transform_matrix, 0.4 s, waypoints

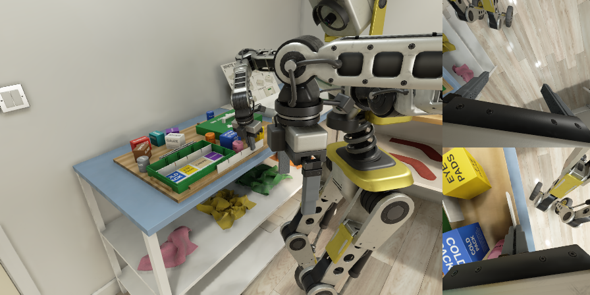R 273 -227 44, -18 -16 -97, -64 76 0, 2. L 305 343 247, 0 0 -100, 0 100 0, 110. Base. Camera 447 716 519, -5 -90 -44, -99 10 -9
right matrix: -0.742 -0.645 -0.185 0.273 -0.626 0.764 -0.156 -0.227 0.242 0.000 -0.970 0.044; gripper: 0.002
left matrix: -1.000 -0.001 0.000 0.305 -0.001 1.000 0.000 0.343 0.000 0.000 -1.000 0.247; gripper: 0.110
base: 0.000 0.000 0.000

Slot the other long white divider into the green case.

right matrix: -0.748 -0.638 -0.185 0.273 -0.619 0.770 -0.154 -0.226 0.241 0.000 -0.971 0.100; gripper: 0.000
